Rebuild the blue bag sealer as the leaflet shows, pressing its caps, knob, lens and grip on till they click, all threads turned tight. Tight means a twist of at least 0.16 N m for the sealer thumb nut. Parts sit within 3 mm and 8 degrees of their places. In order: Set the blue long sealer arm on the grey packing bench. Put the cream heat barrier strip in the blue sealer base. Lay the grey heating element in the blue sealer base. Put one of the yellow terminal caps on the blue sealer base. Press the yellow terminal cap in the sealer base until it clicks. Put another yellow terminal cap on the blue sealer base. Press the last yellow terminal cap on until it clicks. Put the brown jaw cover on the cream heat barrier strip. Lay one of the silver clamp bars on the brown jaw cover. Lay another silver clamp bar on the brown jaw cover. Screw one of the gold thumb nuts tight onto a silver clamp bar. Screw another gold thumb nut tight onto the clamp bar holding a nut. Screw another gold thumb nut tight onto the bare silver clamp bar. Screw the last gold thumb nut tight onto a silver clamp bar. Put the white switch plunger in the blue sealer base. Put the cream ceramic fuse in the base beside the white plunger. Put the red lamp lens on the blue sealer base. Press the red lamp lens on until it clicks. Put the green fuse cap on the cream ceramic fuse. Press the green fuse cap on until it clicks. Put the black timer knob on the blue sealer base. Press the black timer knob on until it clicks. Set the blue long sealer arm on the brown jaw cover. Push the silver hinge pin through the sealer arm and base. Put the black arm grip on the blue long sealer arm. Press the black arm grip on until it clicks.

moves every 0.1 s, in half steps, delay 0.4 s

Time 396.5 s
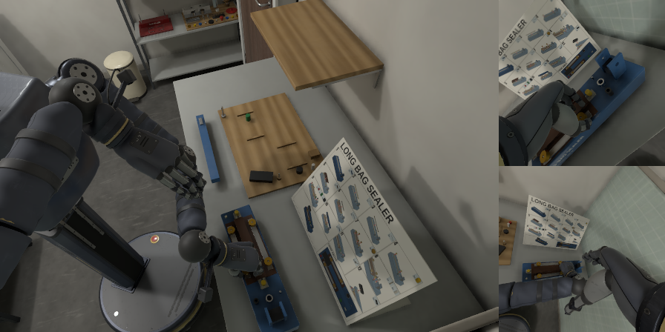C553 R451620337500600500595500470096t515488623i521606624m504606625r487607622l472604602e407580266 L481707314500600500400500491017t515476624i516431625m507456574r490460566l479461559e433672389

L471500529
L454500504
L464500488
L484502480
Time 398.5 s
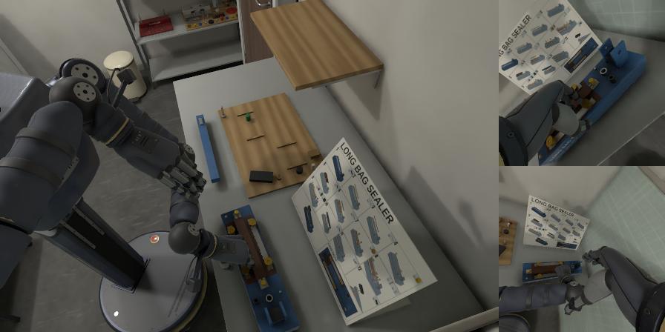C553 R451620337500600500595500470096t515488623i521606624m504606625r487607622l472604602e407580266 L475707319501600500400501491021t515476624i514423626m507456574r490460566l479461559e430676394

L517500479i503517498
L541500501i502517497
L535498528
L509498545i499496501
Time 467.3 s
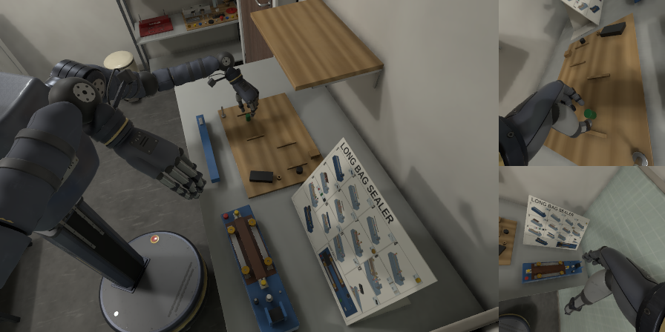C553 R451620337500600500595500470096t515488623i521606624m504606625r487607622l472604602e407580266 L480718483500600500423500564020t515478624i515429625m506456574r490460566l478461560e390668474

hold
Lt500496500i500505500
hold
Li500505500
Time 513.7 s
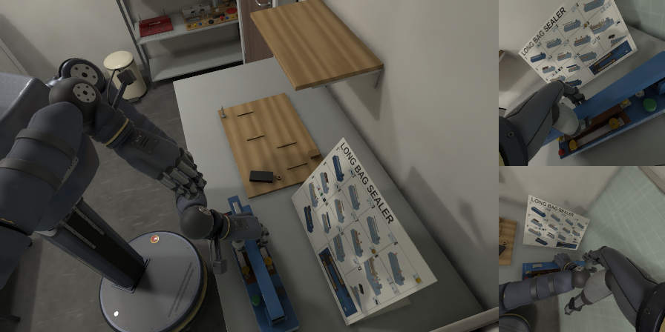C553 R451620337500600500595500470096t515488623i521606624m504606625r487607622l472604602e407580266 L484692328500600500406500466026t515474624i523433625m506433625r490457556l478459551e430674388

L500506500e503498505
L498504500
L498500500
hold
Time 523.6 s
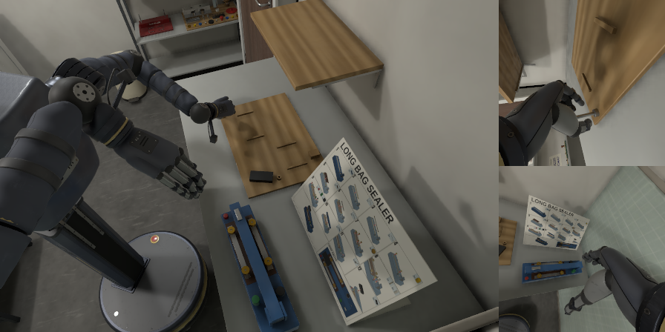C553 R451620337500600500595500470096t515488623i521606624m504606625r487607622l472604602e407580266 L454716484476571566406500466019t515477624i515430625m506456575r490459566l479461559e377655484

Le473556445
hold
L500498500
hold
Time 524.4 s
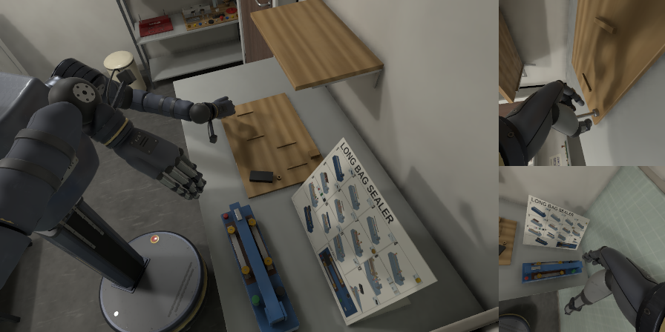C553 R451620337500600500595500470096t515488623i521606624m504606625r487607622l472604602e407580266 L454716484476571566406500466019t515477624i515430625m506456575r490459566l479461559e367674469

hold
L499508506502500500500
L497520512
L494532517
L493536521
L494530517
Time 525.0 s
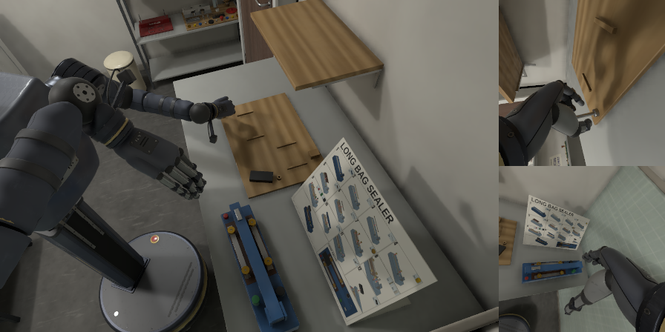C553 R451620337500600500595500470096t515488623i521606624m504606625r487607622l472604602e407580266 L454717485476571567406500466019t515477624i515430625m506456575r490459566l479461559e367674469

L496518511
hold
hold
L500502500
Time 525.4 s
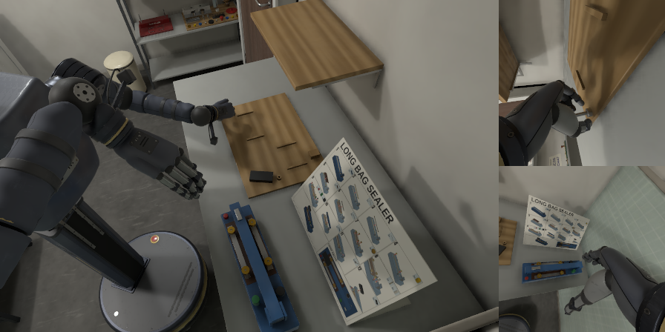C553 R451620337500600500595500470096t515488623i521606624m504606625r487607622l472604602e407580266 L453723488476570567406500466019t515477624i515430625m506456575r490459566l479461559e365674468

hold
hold
Lt500497500i500504500
Lt500496500i500505500
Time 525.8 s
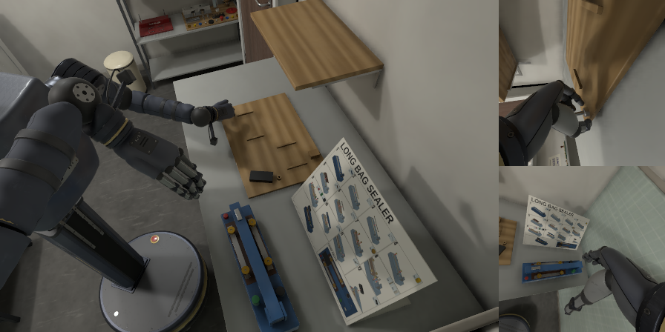C553 R451620337500600500595500470096t515488623i521606624m504606625r487607622l472604602e407580266 L453724489476570567406500466019t515477624i515430625m506456575r490459566l479461559e365674468

Li500506500
Lt500497501i501507500
Lt500497500i501507499
Lt500496500i501508499
Lt500495500i501507500
Li501506500
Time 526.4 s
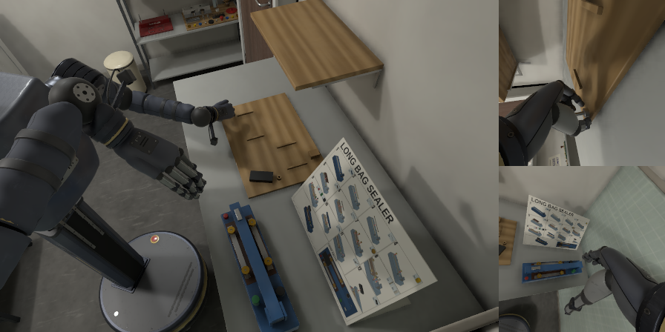C553 R451620337500600500595500470096t515488623i521606624m504606625r487607622l472604602e407580266 L453724489476570567406500466014t515473624i515432626m506456575r490459566l479461559e365674468

Lt500499500i501504499
L498504502t500493498i501509497m500500498r500500499
Lt501487495i503515494m500500497r500500497l501500498
Lt501483494i503518493m500500497
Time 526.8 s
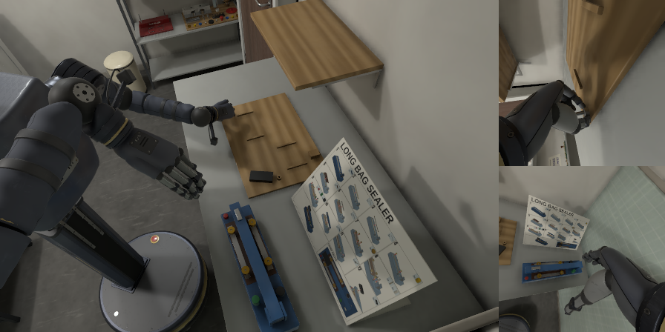C553 R451620337500600500595500470096t515488623i521606624m504606625r487607622l472604602e407580266 L453724489476570567406501466008t515470624i515437626m506456575r490459566l479461559e365674468

Lm500500497r500500497l501500497
Lt502483495i503518494m500500497r500500497
Lm500500497l501500497
Lm500500497r500500497
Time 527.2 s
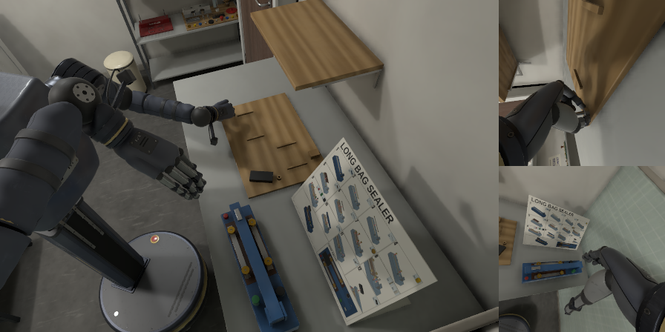C553 R451620337500600500595500470096t515488623i521606624m504606625r487607622l472604602e407580266 L453724489476570567406501466006t515469624i515440625m506456573r490460564l479461558e365674468

Lm500500497l500500498
L498500502496500501500m500500497r500499497l500499498
L497486503484498497500
L497472505473498490500m500500497l500499499
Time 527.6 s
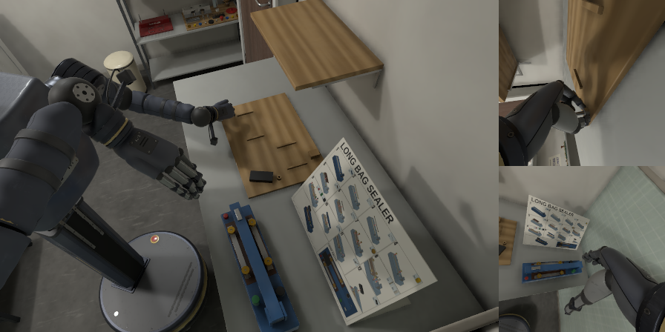C553 R451620337500600500595500470096t515488623i521606624m504606625r487607622l472604602e407580266 L453724489476570567406501466006t515469624i515440626m507456569r490460561l480461555e365674468

L499466504466500487500t501488497i502512496r499499498l500499499
L500474502466500489500t501492498i501508498m500499498
L500482500466500489500r499499499l500499499
L502488498466500487500r500499500
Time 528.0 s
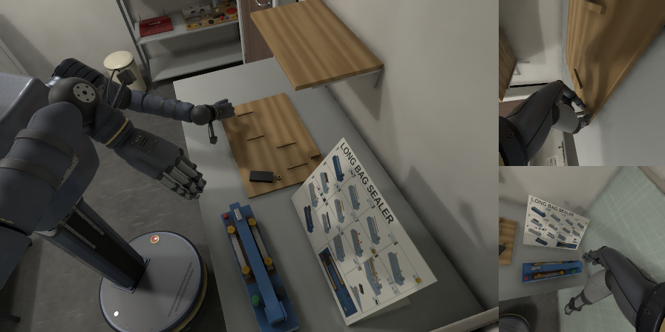C553 R451620337500600500595500470096t515488623i521606624m504606625r487607622l472604602e407580266 L453723489477576561406500465006t515469624i516440626m507456566r491459558l479460552e362673469

L503492495466500487500
L504496493466500487500
L506498493466500487500
L504502493466500487500
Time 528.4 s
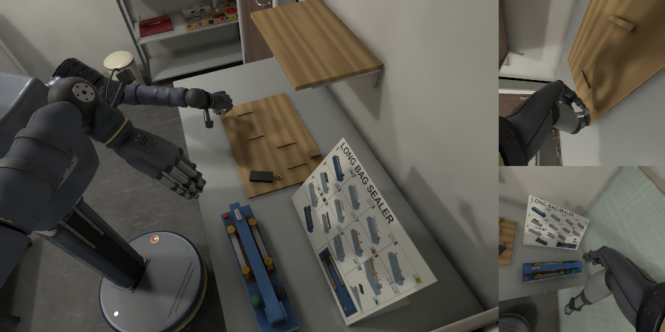C553 R451620337500600500595500470096t515488623i521606624m504606625r487607622l472604602e407580266 L453719489485590540406499465007t515469624i515440626m507455563r490458556l478459551e357669471

L504506491466500489500
L504510493466500489500
L503510495466500487500
L503514497466500487500
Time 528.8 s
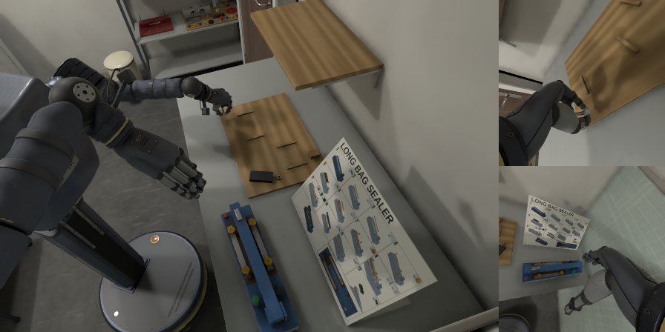C553 R451620337500600500595500470096t515488623i521606624m504606625r487607622l472604602e407580266 L455718487494599516406500466007t515469624i515440626m507455563r490458557l478459551e354668470

L500518500466500487500
L499518504468500487500
L500512502479500491500
L500504500
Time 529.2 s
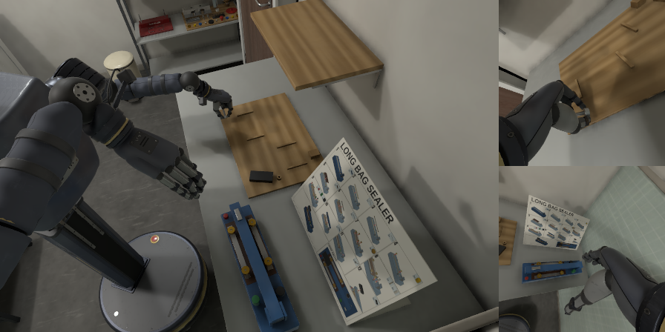C553 R451620337500600500595500470096t515488623i521606624m504606625r487607622l472604602e407580266 L456720484502600494406500466007t515469624i515440626m507455563r490458557l478459551e352668470

Lt501490497i502510496
Lt501488497i502512496
Lt501486496i502513496r500499499
Lt502484495i502514495
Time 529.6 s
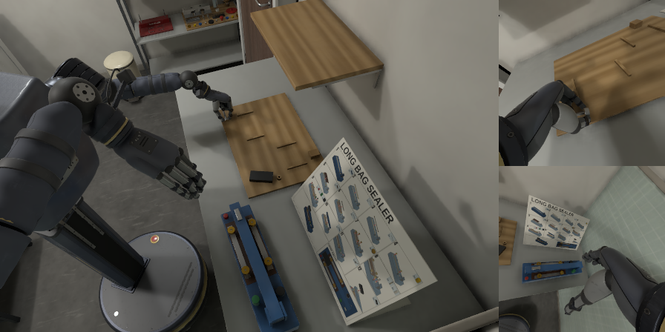C553 R450620337500600500595500470096t515488623i521606624m504606625r487607622l472604602e407580266 L456723484510596473406500466007t515469624i515440626m507455563r490458557l478459551e351667470

Lt502487496i502511496
L500500498t501496499i501504499
L500498498t500501500i500499500r500501501
Lt500503500i500498500
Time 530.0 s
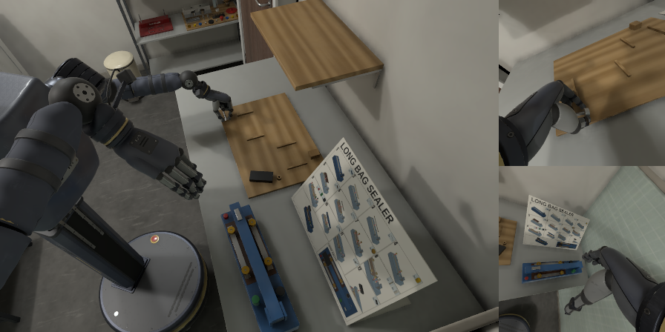C553 R451620337500600500595500470096t515488623i521606624m504606625r487607622l472604602e407580266 L456723484510596473406500466007t515469624i516440626m507455563r490457556l478459551e351667470

L500496500t500503500i500497500
L500490500t500504500i499496500
L500484500503500503500t500505500i499492500m500502503r500501502l500500503
L500484500509500504500m500501504r500502506l500501503
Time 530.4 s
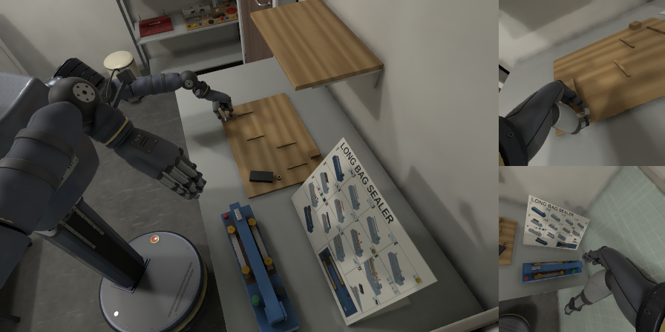C553 R451620337500600500595500470096t515488623i521606624m504606625r487607622l472604602e407580266 L456723484510596472406500466009t515471624i516439626m507455563r490458556l478459551e351667470

L500486500515500505500m500501508r500501506l501502506e500488510
L498488500521500509500r500500503
L500490498525500509500m499499504r500500502l500501504
L500496498525500509500m499500502r500500502l500500502
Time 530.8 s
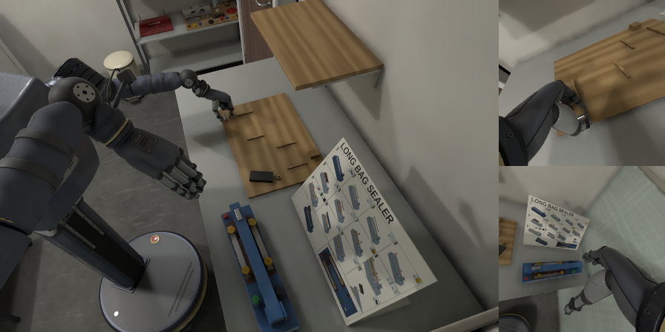C553 R451620337500600500595500470096t515488623i521606624m504606625r487607622l472604602e407580266 L456721484509596474406500466016t515476624i515432626m507456565r490459558l478459553e351666471

L503500497521500507500m500500502l500500502
L503504497515500505500m500500502r500500502
L500506498509500504500
L498506500
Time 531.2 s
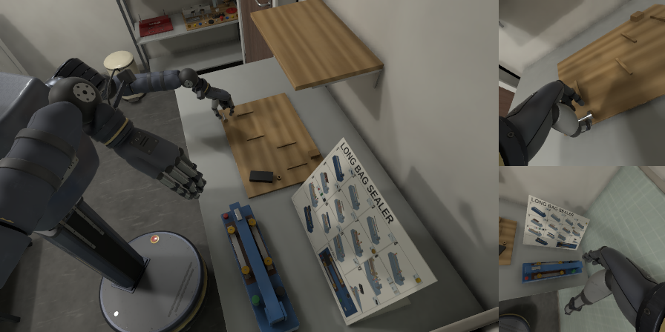C553 R451620337500600500595500470096t515488623i521606624m504606625r487607622l472604602e407580266 L456719484503599490406500466019t515477624i515430626m506456572r490460563l479461558e352665472

L500502500502500500500
L500500500
hold
hold
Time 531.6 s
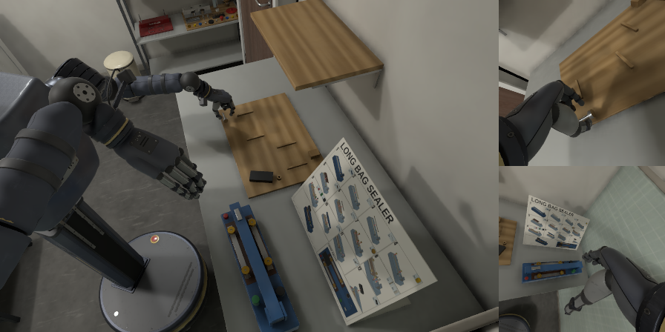C553 R451620337500600500595500470096t515488623i521606624m504606625r487607622l472604602e407580266 L456720484500600499406500465019t515477624i515429626m506456574r490460566l479461560e353666472

hold
hold
hold
L500502500
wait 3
L499502496500502500500
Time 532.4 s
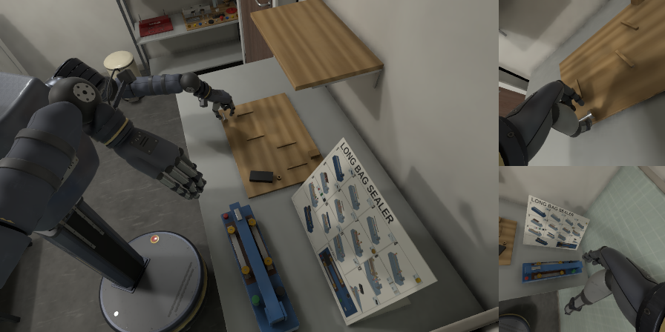C553 R451620337500600500595500470096t515488623i521606624m504606625r487607622l472604602e407580266 L456720484500600500406500465019t515477624i515429626m506456574r490460566l479461560e353667472

L497504493500506500500
L496510489500508500500
L496514489500508498500
L497514493
L498510498
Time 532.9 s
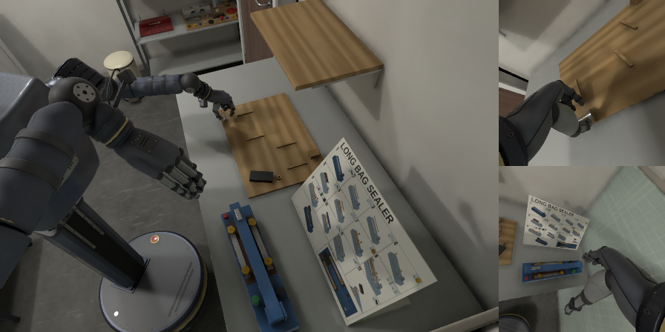C553 R451620337500600500595500470096t515488623i521606624m504606625r487607622l472604602e407580266 L456720484500600500406500466019t515477624i515429626m506456574r490460566l479461560e353667472

L500506500
hold
hold
hold
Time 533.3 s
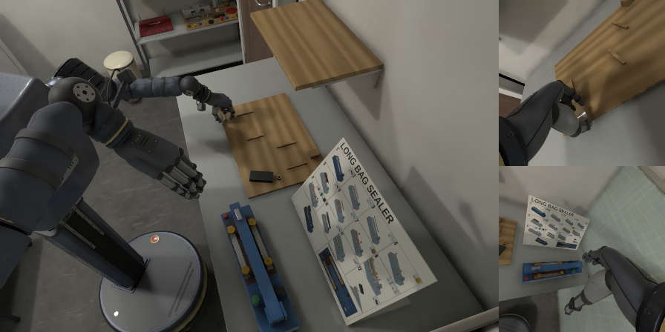C553 R451620337500600500595500470096t515488623i521606624m504606625r487607622l472604602e407580266 L455723482500600500404501471019t515477624i515429626m506456574r490460566l479461560e352667471

Lt500495500i500507500
hold
Li500507500
Lt500496500i501507500
Lt500496500i501507500
Lt500496500i501507499
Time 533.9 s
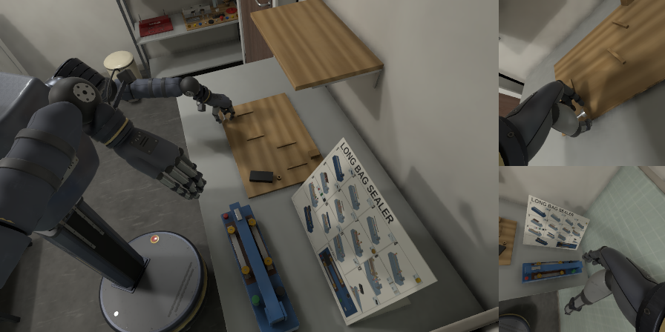C553 R451620337500600500595500470096t515488623i521606624m504606625r487607622l472604602e407580266 L455723482500600500404500471015t515475624i515433626m506456574r490460566l479461560e352667471

Lt500497499i501506498
Lt501490497i502511496m500500498r500500498l500500498
Lt502483494i503516493m500500497r500500497l501500497
Lt501482494i502516494m500500497
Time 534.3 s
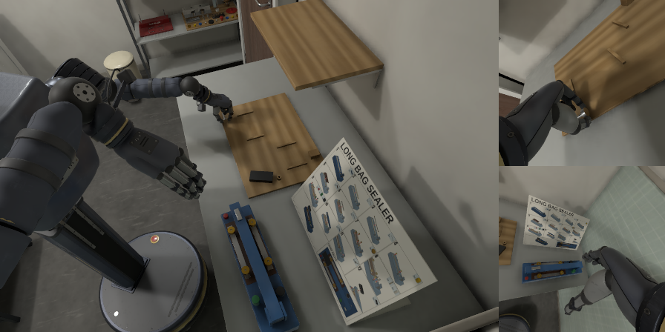C553 R451620337500600500595500470096t515488623i521606624m504606625r487607622l472604602e407580266 L455723482500600500404500471008t515471625i516439626m506456574r490460566l479461560e352667471

Lt501482495i502517494m500500497r500500497l501499497
Lm500500497r500500497
Lt502483495m500500497l500500498
Lm500500497r500500497l500500498
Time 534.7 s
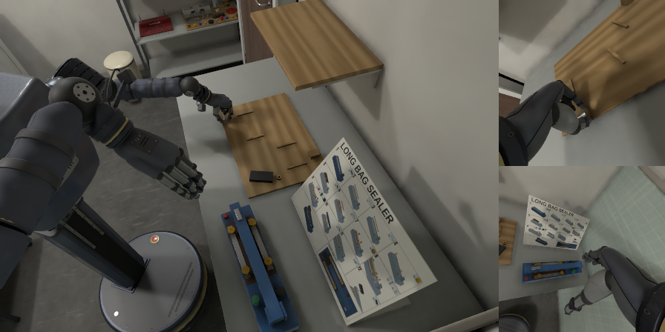C553 R451620337500600500595500470096t515488623i521606624m504606625r487607622l472604602e407580266 L455723482500600500404500471007t515471624i517442625m506456572r490460564l479461558e352667471

hold
L500494498m500500497r500499497l500499498
L500486498
L500478490500502502500m500500497r499499498l500499498
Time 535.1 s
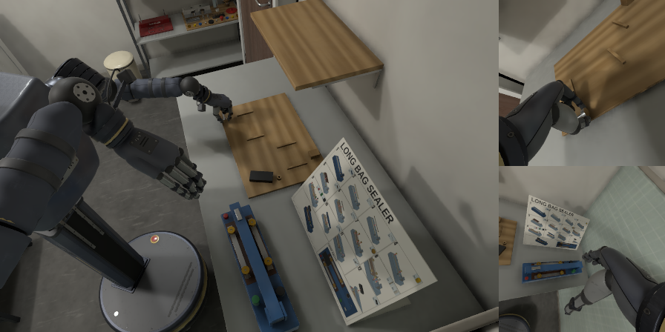C553 R451620337500600500595500470096t515488623i521606624m504606625r487607622l472604602e407580266 L455723482500600500404500471007t515470624i516441626m506456568r491460560l479460554e352667471

L503474476499506504500
L504472452499510504500
L504474425501516506500m500499499r500498499l500499499
L502476404501520506500
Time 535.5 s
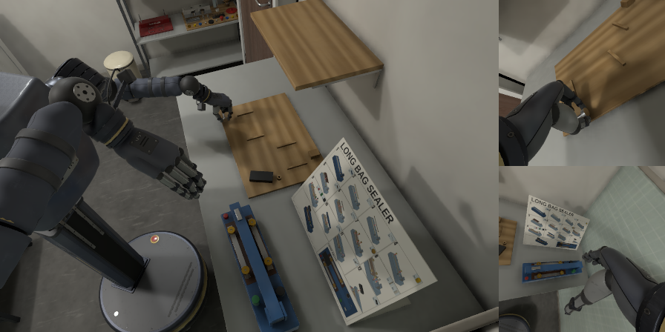C553 R451620337500600500595500470096t515488623i521606624m504606625r487607622l472604602e407580266 L455721481500600500404500471007t515470624i516441626m506456565r490459557l479459552e352666472

L500480396501522506500
L498482393501522504500
L499484391502522502500
L497486391502522502500e534510503
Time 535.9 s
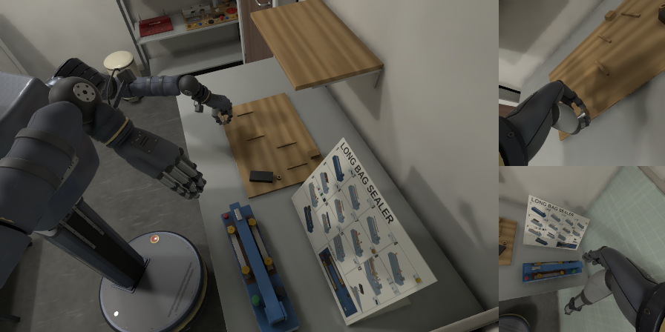C553 R451620337500600500595500470096t515488623i521606624m504606625r487607622l472604602e407580266 L456716467496600501402496481007t515470624i516441626m506455563r490457556l478458551e354666473

L497486391502522502500
L494484392502522502500
L494486392500522500500
L494486392500522500500
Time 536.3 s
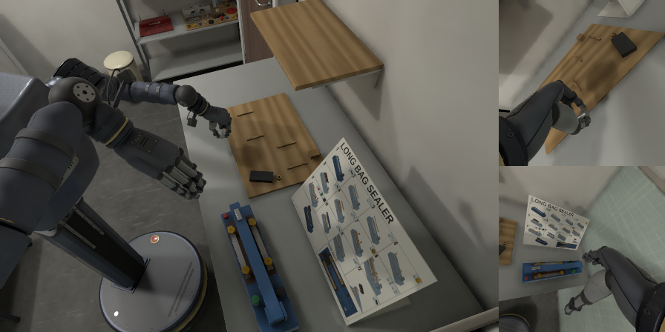C553 R451620337500600500595500470096t515488623i521606624m504606625r487607622l472604602e407580266 L455712444494600503400494498007t515470624i516441626m506455563r490457556l478458551e360668473

L495486390502522500500
L497486391502522498500
L497486391500522498500
L496488393500522498500
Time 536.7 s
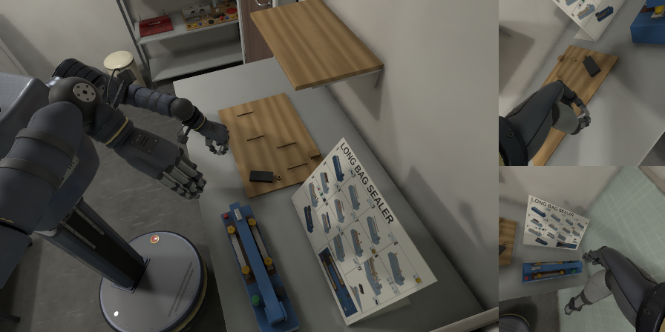C553 R451620337500600500595500470096t515488623i521606624m504606625r487607622l472604602e407580266 L454709421494600505401493514007t515470624i516441626m506455563r490457556l478458551e370673471

L496488393500522498500
L497486391500522498500
L499486391500522498500
L501488392500524498500t503482494
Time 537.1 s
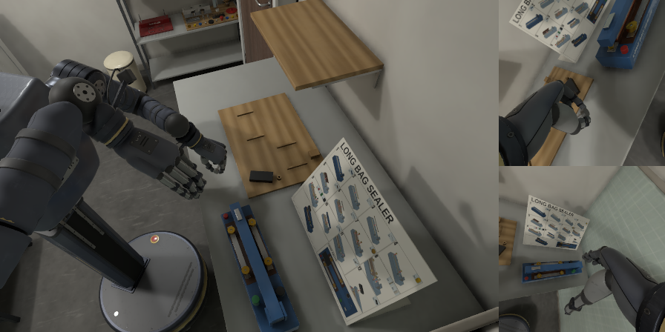C553 R451620337500600500595500470096t515488623i521606624m504606625r487607622l472604602e407580266 L454706398496600508405494529007t515470624i516441626m506455563r490457556l478458551e384681461

L501488392500524498500
L501488392498522498500
L503488392498522498500
L505488393499522496500
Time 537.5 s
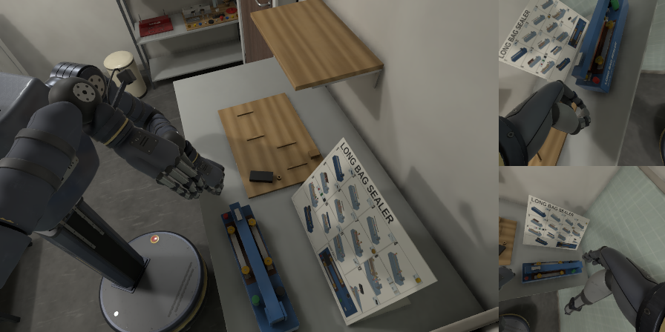C553 R451620337500600500595500470096t515488623i521606624m504606625r487607622l472604602e407580266 L453704375499600510411495545007t515470624i516441626m506455563r490457556l478458551e397689445

L507488393499524496500
L509490393499524496500
L511490394498524498500t501484495i503518493e562474438
L512490394498524498500e580458450
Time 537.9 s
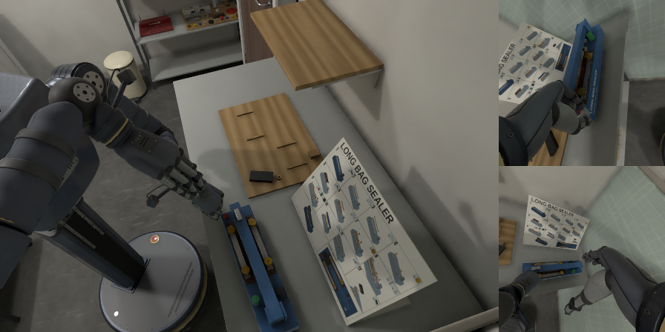C553 R451620337500600500595500470096t515488623i521606624m504606625r487607622l472604602e407580266 L454701351503599510419497559007t516470624i516441626m506455563r490457556l478458551e407691426

L516490395499522496500e567458443
L520492396499522496500
L521494394498524498500
L525496395498526498500
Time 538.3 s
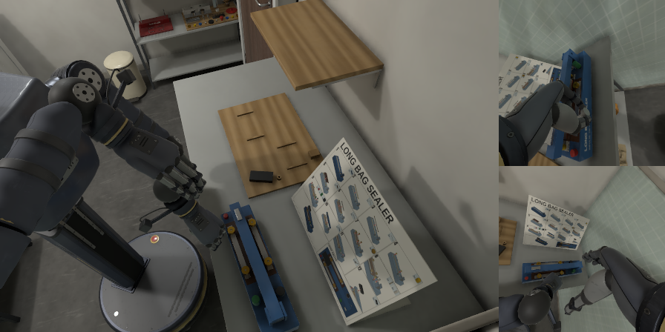C553 R451620337500600500595500470096t515488623i521606624m504606625r487607622l472604602e407580266 L456699328507599509431499573007t516470624i516441626m506455563r490457556l478458551e420686412

L530496398497526497500
L537498402497524497500e535448434
L545504405498524498500e551428441
L550508421500520500500e554420450
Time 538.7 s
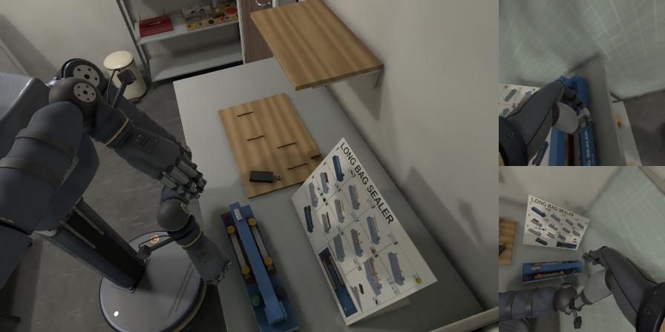C553 R451620337500600500595500470096t515488623i521606624m504606625r487607622l472604602e407580266 L461698306511599508445500584007t516470624i516441626m506455563r490457556l478458551e427679396

L552512440500516500500e542426458
L545512463498512500500e529440471
L534514483498506500500e520458484
L523512497e513476495
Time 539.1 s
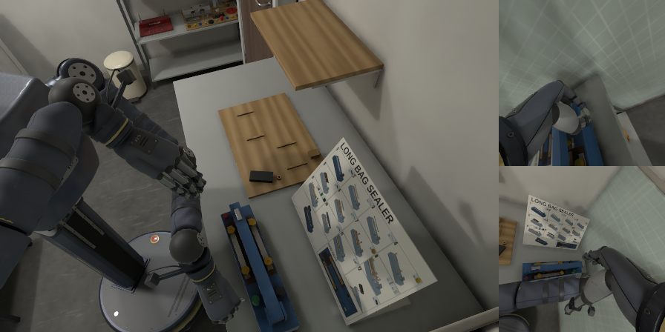C553 R451620337500600500595500470096t515488623i521606624m504606625r487607622l472604602e407580266 L470699286513599506460500592007t516470624i516441626m506455563r490457556l478458551e437665382

hold
L504500501500500500500
L500500500
hold
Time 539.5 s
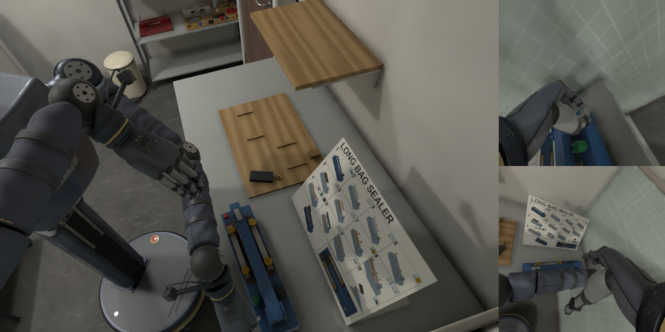C553 R451620337500600500595500470096t515488623i521606624m504606625r487607622l472604602e407580266 L478702280514599506466500594007t516470624i516441626m506455563r490457556l478458551e441655377

hold
hold
L502498502
L506498501500502500500
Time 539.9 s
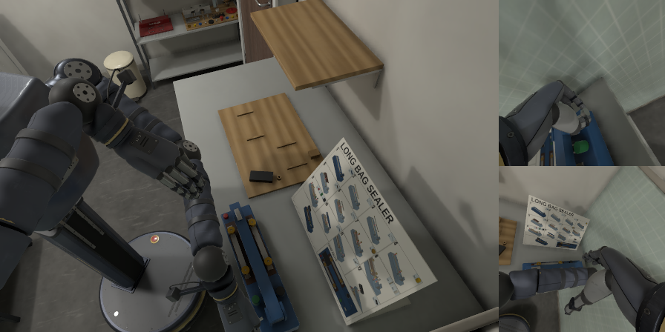C553 R451620337500600500595500470096t515488623i521606624m504606625r487607622l472604602e407580266 L478702280514599506466500594007t516470624i516441626m506455563r490457556l478458551e441654377

L510498502498504500500e509490504
L510498502e513484505
L509498504500500500500e511484504
L507498504e508488502
L509500504e508488502
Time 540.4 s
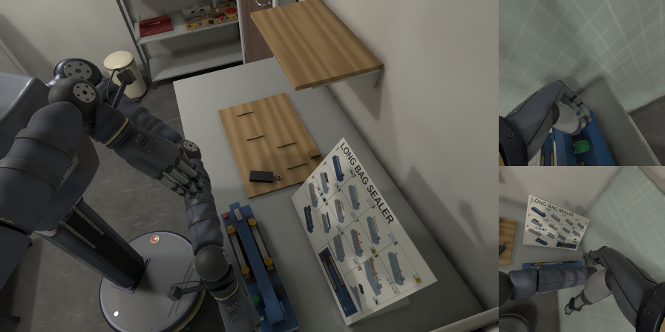C553 R451620337500600500595500470096t515488623i521606624m504606625r487607622l472604602e407580266 L479701280514599505467500594007t516470624i516441626m506455563r490457556l478458551e441654377

L511498504e508488502
L511500504e508488502
L511500504e508488502
L511500504e508486502
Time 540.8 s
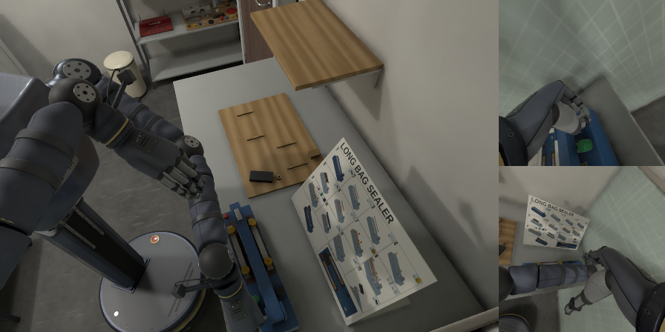C553 R451620337500600500595500470096t515488623i521606624m504606625r487607622l472604602e407580266 L481701281514599505467500594007t516470624i516441626m506455563r490457556l478458551e444651378

L509498504e506488501
L509498504e506490501
L511498504t500483495e506490501
L511500504e506488501
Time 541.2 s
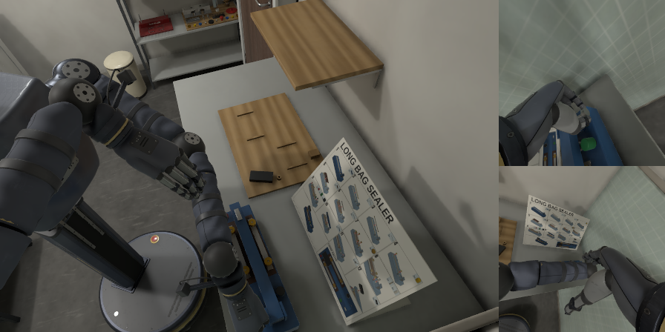C553 R451620337500600500595500470096t515488623i521606624m504606625r487607622l472604602e407580266 L484701282514599505467500594007t516470624i516441626m506455563r490457556l478458551e446648379

L511500504e506486501
L509500504e504490501
L509498504e504490501
L509500504e506486499
